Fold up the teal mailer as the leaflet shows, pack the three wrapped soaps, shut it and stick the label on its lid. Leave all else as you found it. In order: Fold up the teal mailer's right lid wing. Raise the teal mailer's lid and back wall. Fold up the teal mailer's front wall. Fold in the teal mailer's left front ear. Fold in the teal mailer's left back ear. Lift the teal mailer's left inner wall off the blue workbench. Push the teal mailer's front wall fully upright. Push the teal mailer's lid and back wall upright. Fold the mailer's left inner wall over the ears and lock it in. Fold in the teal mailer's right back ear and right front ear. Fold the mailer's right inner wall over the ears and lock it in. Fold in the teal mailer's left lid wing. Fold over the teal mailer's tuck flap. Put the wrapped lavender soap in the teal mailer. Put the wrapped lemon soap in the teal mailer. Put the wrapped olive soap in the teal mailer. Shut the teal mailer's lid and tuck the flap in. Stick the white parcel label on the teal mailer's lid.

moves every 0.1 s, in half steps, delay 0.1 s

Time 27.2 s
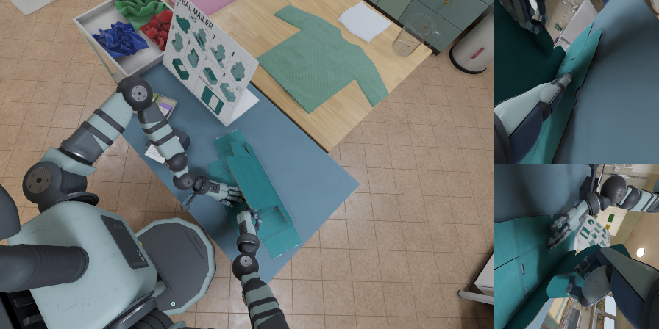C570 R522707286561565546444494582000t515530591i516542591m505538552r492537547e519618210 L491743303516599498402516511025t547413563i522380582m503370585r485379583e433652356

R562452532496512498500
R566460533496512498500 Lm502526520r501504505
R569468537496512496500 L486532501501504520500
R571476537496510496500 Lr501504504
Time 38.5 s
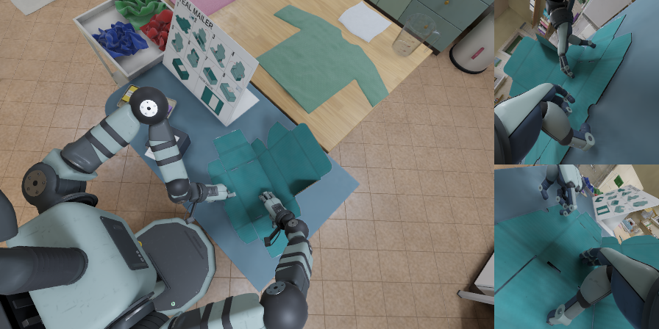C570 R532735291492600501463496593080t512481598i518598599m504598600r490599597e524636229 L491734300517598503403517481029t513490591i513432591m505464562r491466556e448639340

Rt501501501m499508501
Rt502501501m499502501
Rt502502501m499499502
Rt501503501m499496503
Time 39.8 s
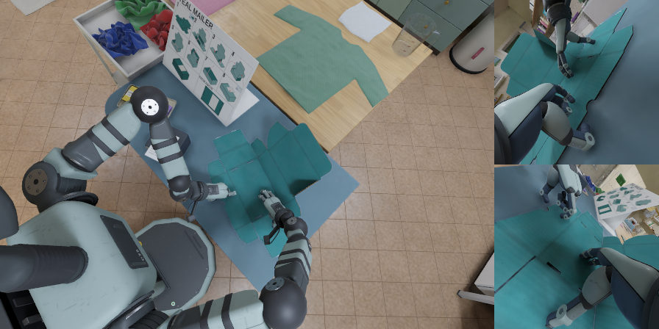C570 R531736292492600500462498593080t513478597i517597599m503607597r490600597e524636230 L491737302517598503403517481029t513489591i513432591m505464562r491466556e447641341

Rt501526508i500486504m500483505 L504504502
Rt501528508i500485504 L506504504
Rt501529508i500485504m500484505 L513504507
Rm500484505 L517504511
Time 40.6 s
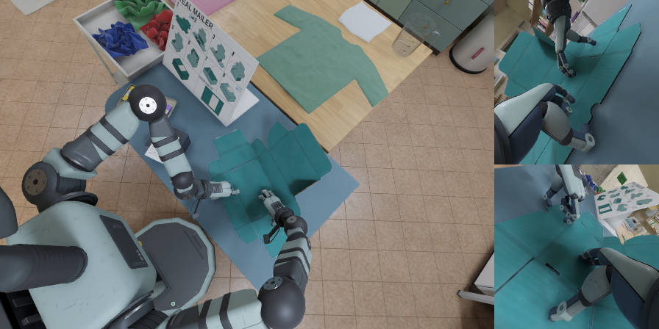C570 R531735292493600498463499593080t512485600i517591601m502600599r490599597e524635231 L495736303517599503403517481032t514492591i513432591m505464562r491466556e446641342

Rt502522505i500490503m501489504 L517500509
Rt502519504i500492502m501491503 L517492509t499496499
Rt501516504i500494502m501493503 L517484507t498495499
Rt500512503i501497501m501494503 L516478505500500494500
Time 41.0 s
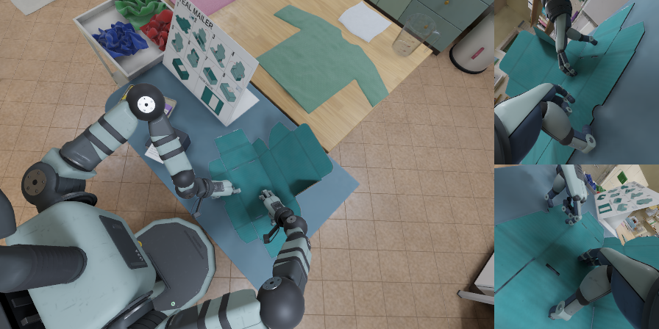C570 R531735292493600498463499593080t513486601i516590602m502598599r490599597e524635231 L495735304516599503403517481033t514493592i513432591m505464562r491466556e445640342

Rt500508503i501499501m501496503 L518476505501500492500t498494498
Rt500504501i501501500m501497502 L519476507501498492500t498493497
Rt500501500i501503499m501498502 L521476507501498492500
Rt500500499i501503499 L521476507501498492500t499492496
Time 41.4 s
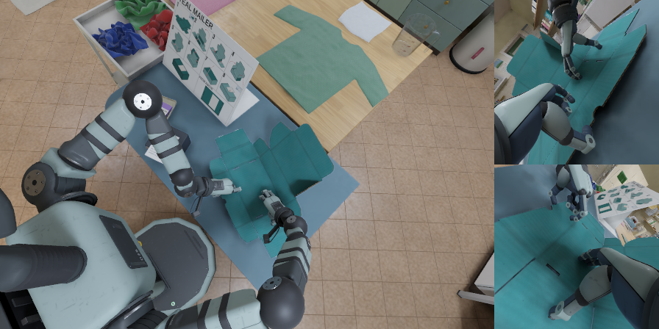C570 R531735292493600498463499593080t512485601i516591602m501598599r490599597e524635231 L496731305520598504404520481032t513492592i513432591m505464562r491466556e444637342

Rt500499499i501504499m502499502 L518482505
Rt501498499 L516490503500500496500
Rt501497499i501503499m503500502 L514496503500500496500
hold
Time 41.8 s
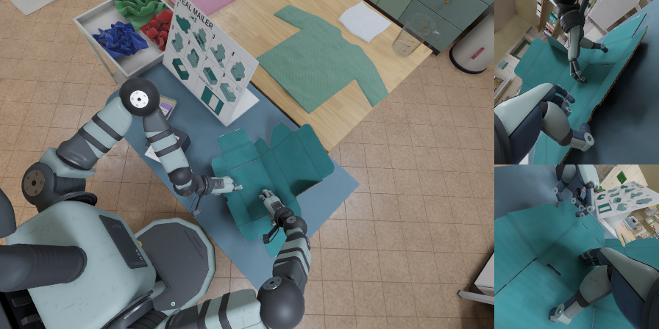C570 R531735292493600499463499593080t512484599i517594601m500598598r489599597e524635231 L497729305523597504404523481028t512488590i513432591m505464562r491466556e443636343

hold
Rt501502501i500499500m503498503 L520488505502498494500
Rt501507503i500497501m503497503 L529474508501498490500t500497498
Rt501511504i500495502m503496504 L533470512501500488500
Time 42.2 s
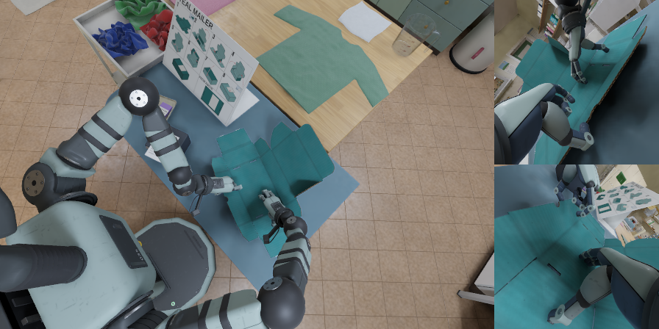C570 R531735292493600499463499593080t512482599i517595600m500598598r489599597e524636230 L498727306525597505405525481028t512488590i513432591m505464562r491466556e443635343

Rt501514505i500494502m503495504 L535474514501498490500
Rt501515505i500493502m503494504 L537480517502492496500t501498499e498496500
Ri500494502 L540486521500488500500t501500499
L540492525498488504500
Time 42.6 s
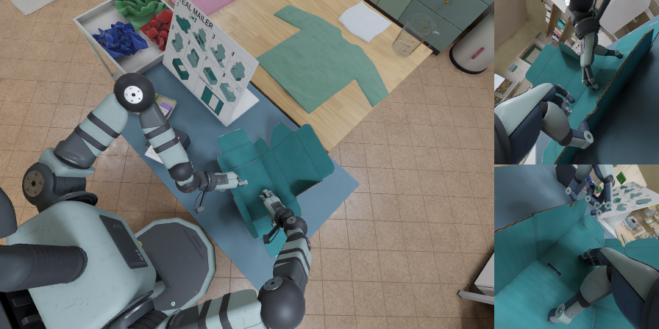C570 R531735292493600499463499593080t513483599i517593601m501599598r489599597e524635230 L505721309529596506407529477026t513486589i513432591m505464562r491466556e442633343

L540500529499490508500t500502500
Rt500513504i500496501m502495503 L540510529497494514500
Rt500512504 L536518530495498516500t499502500
Rt500510503i500497501 L532522530495500514500t499502500
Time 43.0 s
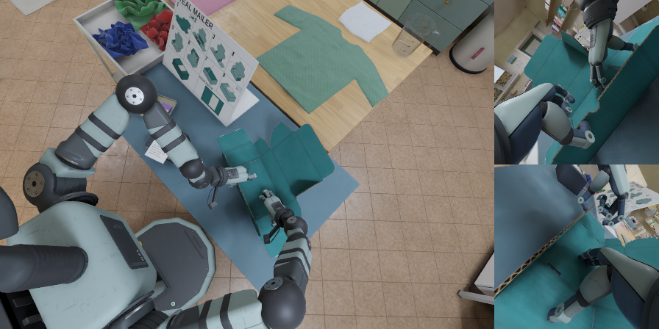C570 R531735292493600498463499593080t513483599i517593601m501599598r489599597e524635231 L511722314521598506406522473027t514488590i513432591m505464562r491466556e443633342

L528526530497500512500t498502500
L524522522499500508500
L515516515
L490502505t498500499
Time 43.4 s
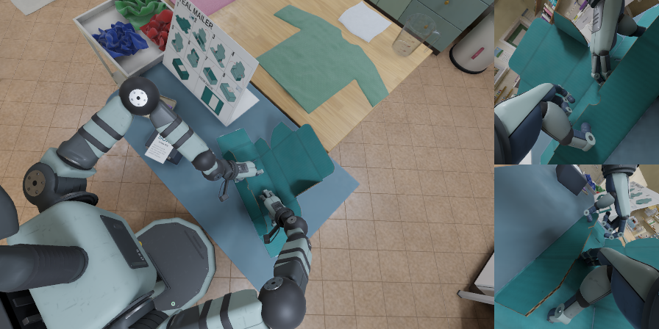C570 R531735292493600498463499593080t513483599i517593601m501599598r489599597e524635231 L516726318514599503405514472030t514490591i513432591m505464562r491466556e444636342

L464488495
L449486485500500500500t498500499
L449490482
L451502485500500502500e489494509
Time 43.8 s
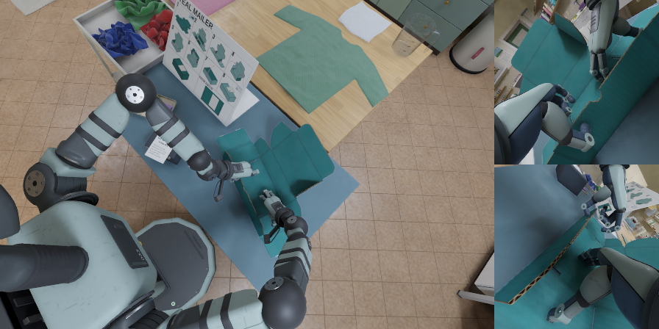C570 R531735292493600498463499593080t513483599i517593601m501599598r489599597e524635230 L508724316514599504405514472029t512490591i513432591m505464562r491466556e441632344

L456514495498502504500
L461522519498504506500t501500500
L465524545499506508500
L468520562
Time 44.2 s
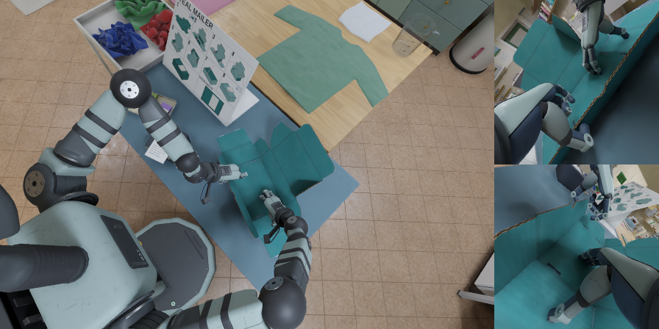C570 R531735292493600498463499593080t513483599i517593601m501599598r489599597e524635231 L499727317511599503404511474029t512489590i513432591m505464562r491466556e435633349

L469516570498502504500
L469514574
L471510570
L483506545
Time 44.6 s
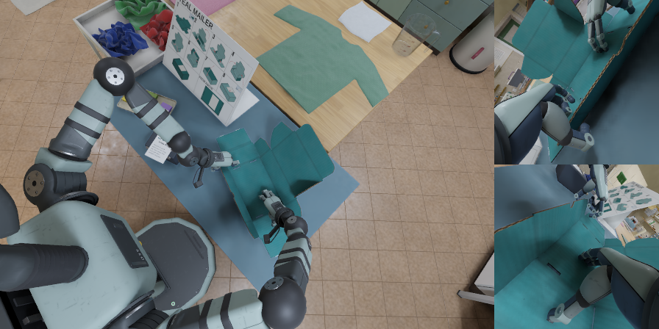C570 R531735292493600498463499593080t513483599i517593601m501599598r489599597e524635230 L491730334508600502404509475029t512489591i513432591m505464562r491466556e421635358

L495502516
hold
hold
hold
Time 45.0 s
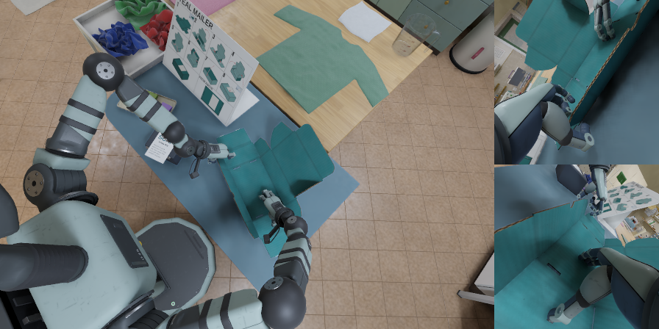C570 R531735292493600498463499593080t513483599i517593601m501599598r489599597e524635230 L490730336508600502404509475029t512489591i513432591m505464562r491466556e419635359

hold
L504502498
L504502496
hold
hold
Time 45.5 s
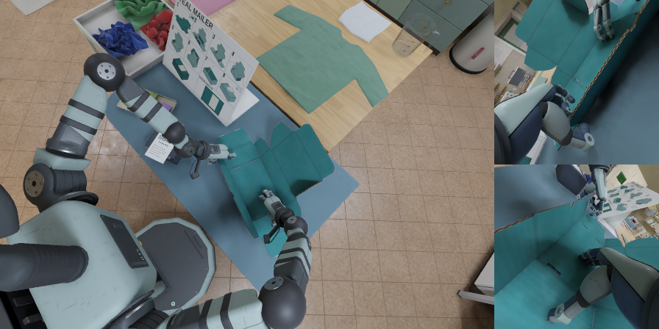C570 R531735292493600498463499593080t513483599i517593601m501599598r489599597e524635230 L490730336509600502404509475029t512489591i513432591m505464562r491466556e420635359

hold
L519498509500502500500e500508502
L537496517500506500500
L546496521
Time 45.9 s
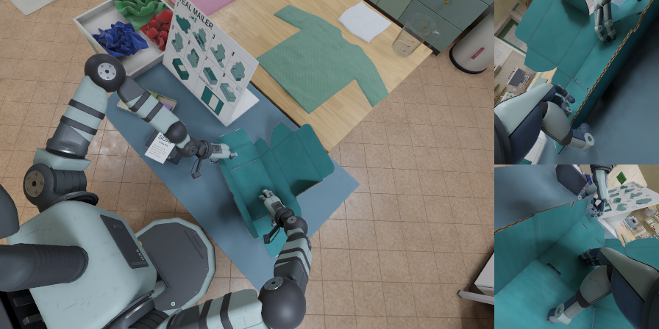C570 R531735292493600498463499593080t513483599i517593601m501599598r489599597e524635230 L494730337509600502403509477029t512489591i513432591m505464562r491466556e420636359

L545494515500504500500
L547494509
L548494501500502500500
L545496491
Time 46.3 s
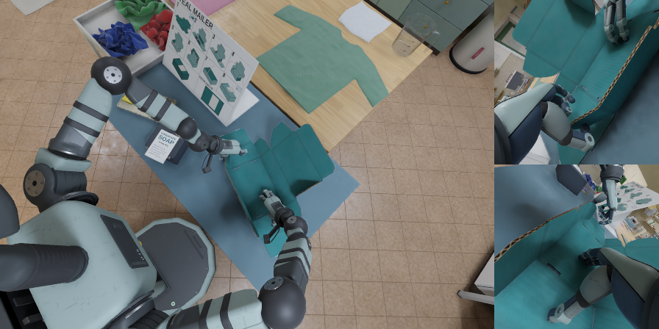C570 R531735292493600498463499593080t513483599i517593601m501599598r489599597e524635230 L504728339509600502403509479030t513490591i513432591m505464562r491466556e426636356

L543496483
L542496475t501500500
L538498471
L532502466t501499500
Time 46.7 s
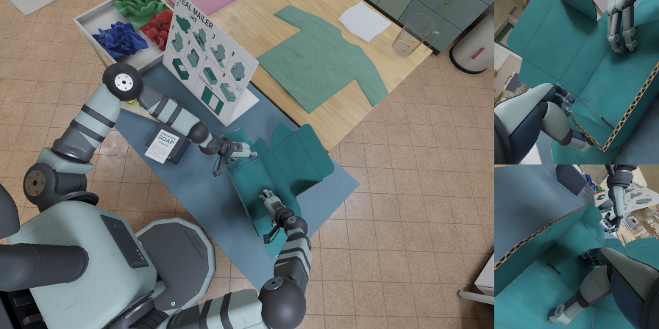C570 R531735292493600498463499593080t513483599i517593601m501599598r489599597e524635230 L512728335509600502403509479030t513490591i513432591m505464562r491466556e433637352

L523506462
L513508459
L503510456
L493514460
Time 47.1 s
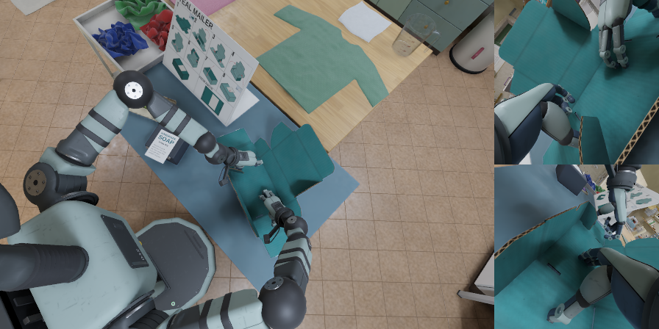C570 R531735292493600498463499593080t513483599i517593601m501599598r489599597e524635230 L514729325509600502403509480029t512489591i513432591m505464562r491466556e439637348

L488516469e510510495
L489516479e506512500
L493510490
L503494512t501501500
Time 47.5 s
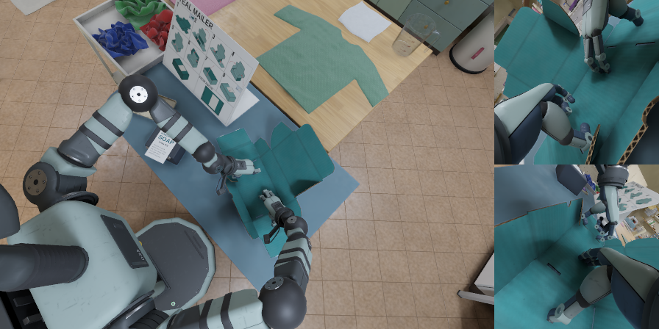C570 R531735292493600498463499593080t513483599i517593601m501599598r489599597e524635230 L512732321509600502403509479029t513489591i513432591m505464562r491466556e441639347

L512478531
L511474547
L504480552
L489492551
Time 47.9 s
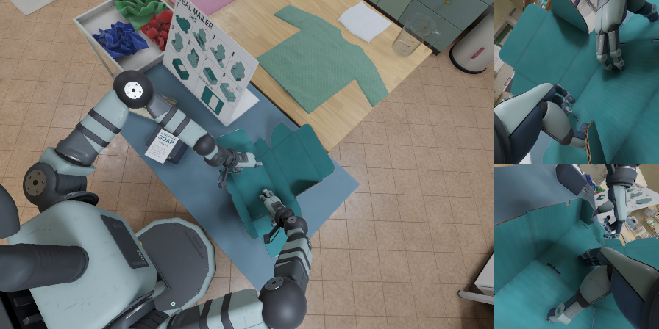C570 R531735292493600498463499593080t513483599i517593601m501599598r489599597e524635231 L514727329509600502403509479029t514490591i513432591m505464562r491466556e437636349

L480496552t499500500
L478492552
L482486553
L488476557
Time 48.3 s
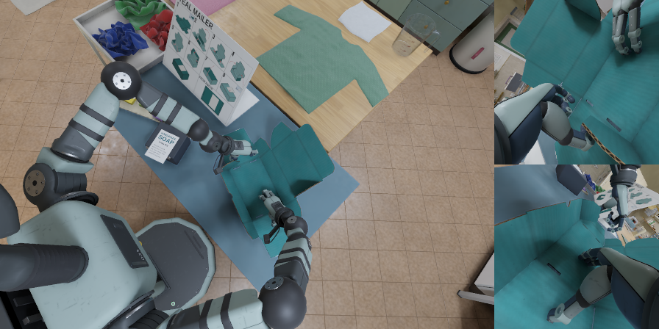C570 R531735292493600498463499593080t513483599i517593601m501599598r489599597e524635230 L509724342509600502403509479029t513490591i513432591m505464562r491466556e429635354

L494472557e463494519
L498482536e477498512
L501494514
hold
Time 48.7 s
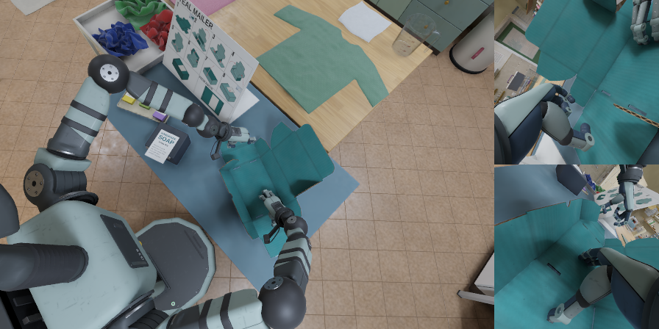C570 R531735292493600498463499593080t513483599i517593601m501599598r489599597e524635230 L508721348509600502403509480029t513490591i513432591m505464562r491466556e424634357

hold
L509498515492502507500t500502500i500498500
L516492533487504515500t501505504i500495504
L521490541485504517500t500508508i500494507
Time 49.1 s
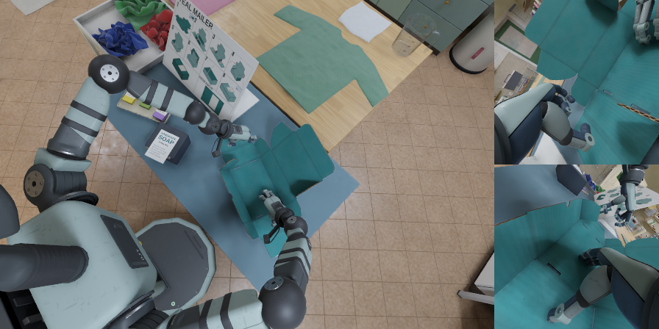C570 R531735292493600498463499593080t513483599i517593601m501599598r489599597e524635230 L510720353502600496402502481034t513492593i513428594m505464562r491466556e425634356

L523490539485504517500t500510512i500490512
L522492535485504517500t499511510i500489510
L522494533487504515500t500509506i500491506
L520498527487504515500t500508501i500494501
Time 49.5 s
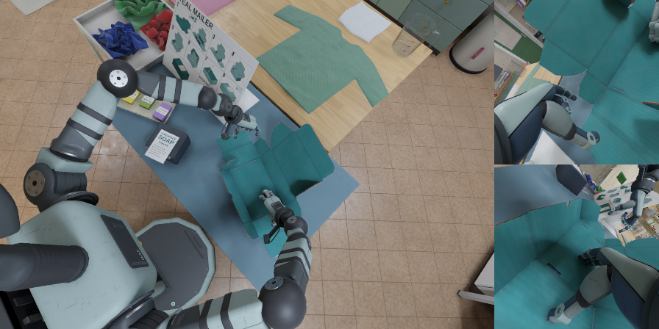C570 R531735292493600498463499593080t513483599i517593601m501599598r489599597e524635230 L514718360491599486402488485054t513506604i513415605m505464562r491466556e430636353

L521500521489504513500t500506499i500495499
L523506514491504511500i500497499
L523508508491504509500
L520512503493502509500
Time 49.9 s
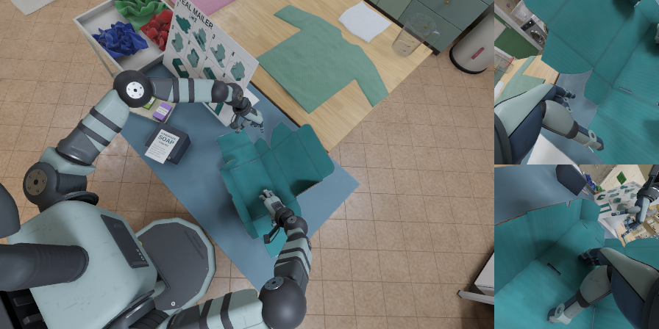C570 R531735292493600498463499593080t513483599i517593601m501599598r489599597e524635230 L518719362483596479403481489060t513510603i513411604m505464562r491466556e439641349

L516514495494502506500
L511518487496502504500
L509518481
L506522476
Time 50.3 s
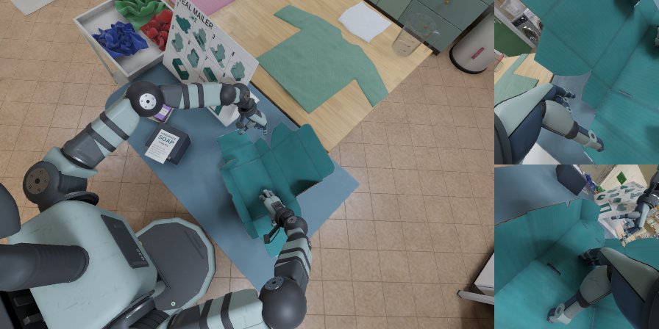C570 R531735292493600498463499593080t513483599i517593601m501599598r489599597e524635230 L520722360480595477403477490060t513510603i513411604m505464562r491466556e443645346

L502520472
L492514474500502500500
L481504479502504498500
L471498482502508498500
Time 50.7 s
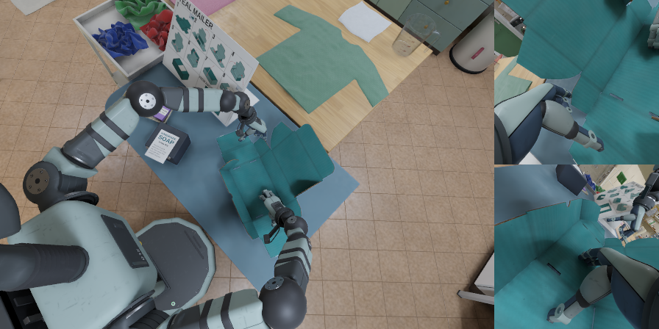C570 R531735292493600498463499593080t513483599i517593601m501599598r489599597e524635230 L518724355480596478403478491061t513510603i512410603m505464562r491466556e441643348

L463496481504512498500
L460498477506520498500i502502501
L464498474506528496500
L472498470506534494500i503502501
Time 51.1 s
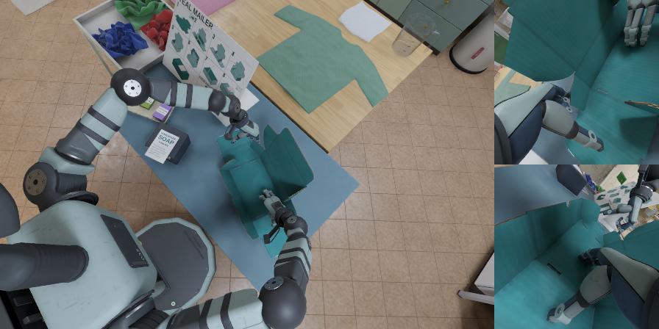C570 R531735292493600498463499593080t513483599i517593601m501599598r489599597e524635230 L511723351481597484402482503061t513510603i511411604m505464562r491466556e434637352

L482500467507536491500e483492509
L493504462507532491500
L505506460507526491500
L517508461505518490500
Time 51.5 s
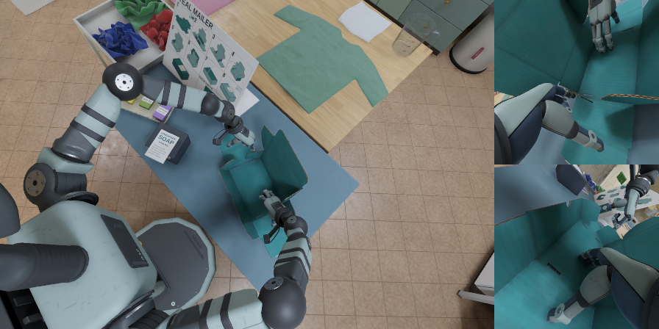C570 R531735292493600498463499593080t513483599i517593601m501599598r489599597e524635230 L509723342486599494404488526060t513511603i513412604m505464562r491466556e432636352

L526510464505510490500
L528514470505504492500i501499500
L532516474505502492500
L533520482503500490500i501498499
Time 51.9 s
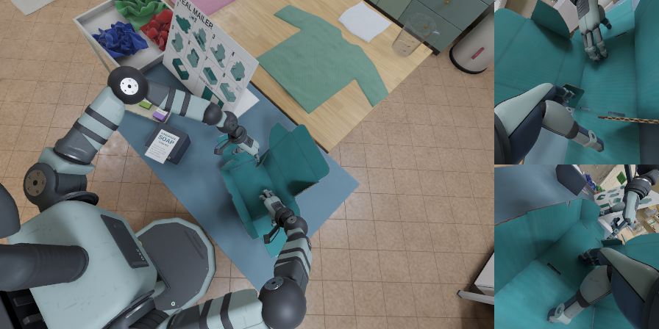C570 R531735292493600498463499593080t513483599i517593601m501599598r489599597e524635230 L515726337492600498404493528060t513511603i514412604m505464562r491466556e436637350

L531520488503500490500i500498499
L524520494503500490500
L514514499501500492500i500496498
L492500505498502496500
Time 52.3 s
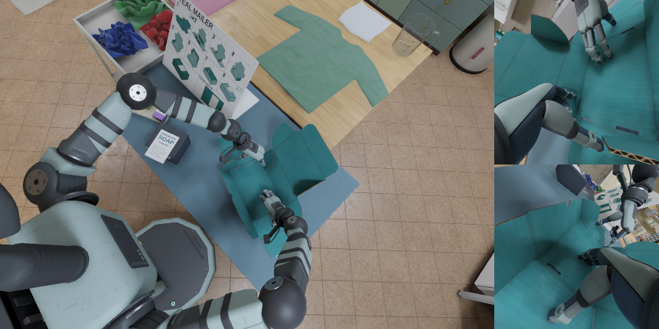C570 R531735292493600498463499593080t513483599i517593601m501599598r489599597e524635230 L519729335500600499404500529059t513510603i514414605m505464562r491466556e438641350

L473484512494506500500i500494498
L461480521i499494498
Rt500511504 L460486525i499494498
L464494531498500500500
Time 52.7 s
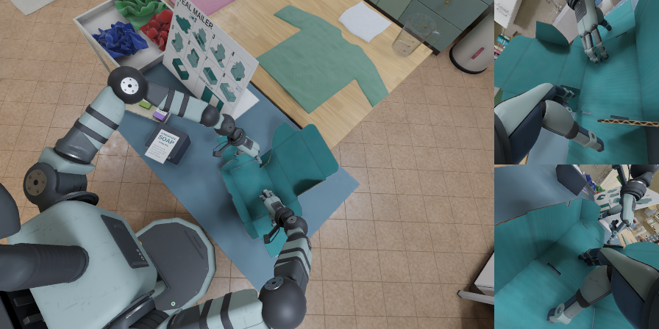C570 R531735292493600498463499593080t513483599i517593601m501599598r489599597e524635230 L512726338500600497405500531062t513510603i513409603m505464562r491466556e431638354

L471500538i499501500
L479504544i500503501
L487508543
L494508528
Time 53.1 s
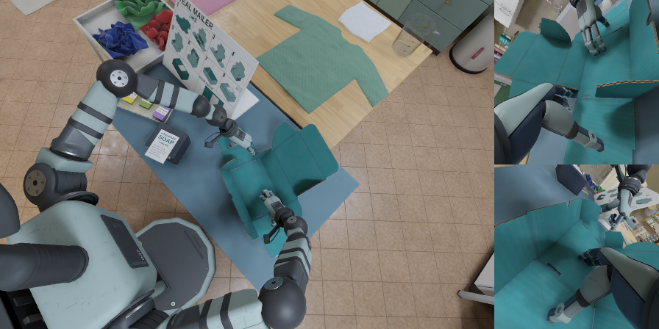C570 R531735292493600498463499593080t513483599i517593601m501598598r489599597e524635230 L507726347500600497405501531061t513511603i513410603m505464562r491466556e426638357

hold
hold
hold
hold
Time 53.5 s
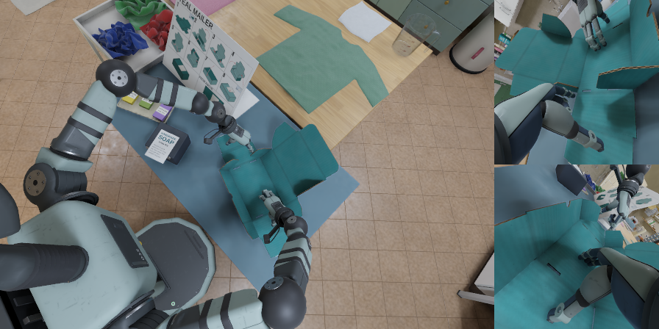C570 R531735292493600498463499593080t513483599i517593601m501598598r489599597e524635230 L507726348499600496405501531061t513511603i513411604m505464562r491466556e426638357

Rt500510503
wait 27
L491502513498516496500t500499501i500507502
L482502525498530494500t500496501i500511498
L476504532495536492500t500492501i500513494
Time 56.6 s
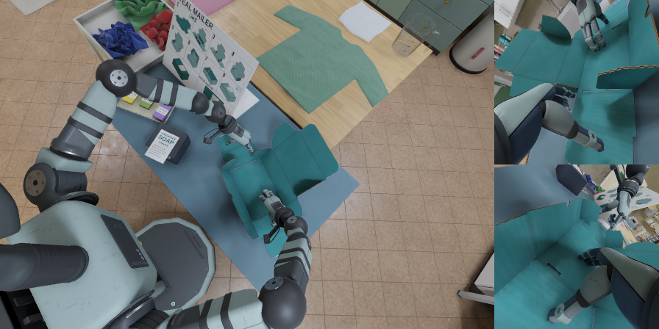C570 R531735292493600498463499593080t513483599i517593601m501599598r489599597e524635230 L506727350501600496408502538059t513510603i513414605m505464562r491466556e424639358

L478504530495538490500t500490498i500511489
L476504530495538490500t500490494i500509489
L478502530495536492500i499503494
L478504530495534492500i500503496
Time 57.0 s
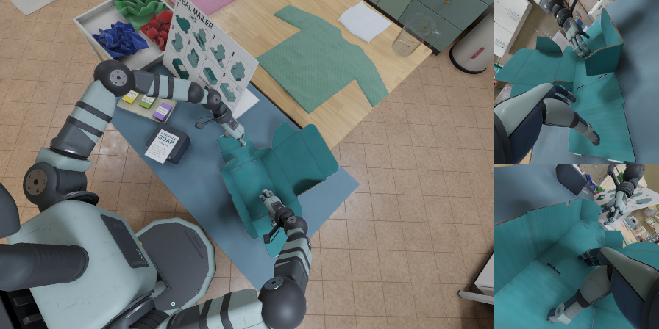C570 R531735292493600498463499593080t513483599i517593601m501599598r489599597e524635230 L500727357507599492424510564036t512496605i513431593m505464562r491466556e422644360

L480506527495534492500t501501493i500501499
L484508523495530492500t499499488
L487510519498524494500
L491514513498516496500t500496494
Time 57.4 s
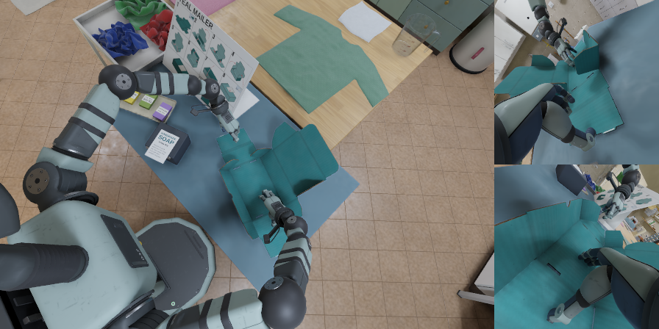C570 R531735292493600498463499593080t513483599i517593601m501599598r489599597e524635230 L496728361510599487439516577034t513494596i513432592m505464562r491466556e423650361

L493516509498512498500t500496496
L498518504t500496500i500504499r500500499
L502522500500504500500t500501500i500501500r501500500
L502524498t500499499
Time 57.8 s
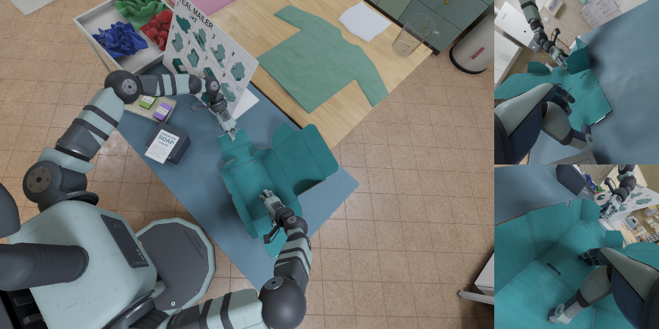C570 R531735292493600498463499593080t513483599i517593601m501599598r489599597e524635230 L495731363510598486445518582029t513490592i513433591m505464562r491466555e424654361

L502522498i500498500
L502514498
Lr499500500
hold
